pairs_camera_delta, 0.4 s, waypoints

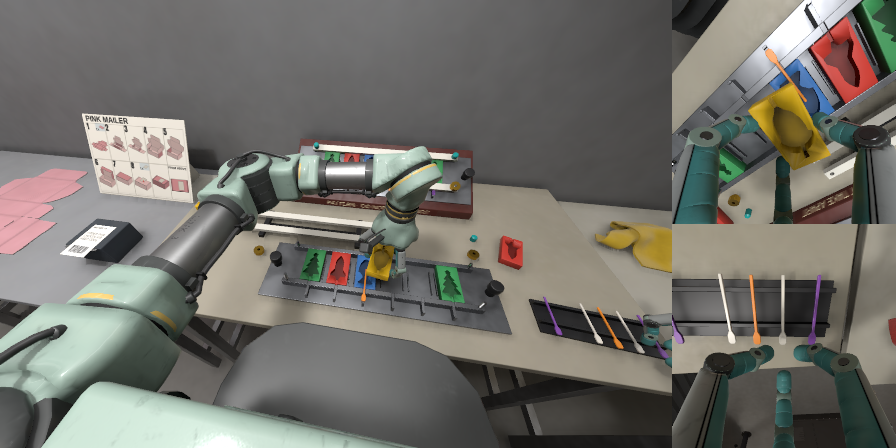R 632 238 428, 0 69 73, 73 50 -47, 27, tips 0 -22 146, 19 11 146, -19 11 146. L 122 83 542, -1 69 73, -95 -24 22, 63, tips 0 43 147, 32 -20 146, -32 -20 146. Base. Camera 540, 0 -69 -73

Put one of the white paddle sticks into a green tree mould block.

R: position x=+0 y=+0 z=+0 rotation rx=+0.0 ry=+0.1 rz=-0.1 grip=+1 thumb thumb_x=+0 thumb_y=+0 thumb_z=+0 index index_x=+0 index_y=+0 index_z=+0 middle middle_x=+0 middle_y=+0 middle_z=+0 | L: position x=+39 y=+30 z=+12 rotation rx=-0.1 ry=-6.3 rz=-7.2 grip=-15 thumb thumb_x=+0 thumb_y=-9 thumb_z=-1 index index_x=-1 index_y=+7 index_z=-1 middle middle_x=+1 middle_y=+6 middle_z=-1 | base forward=+0 left=+0 turn_left=+0.0
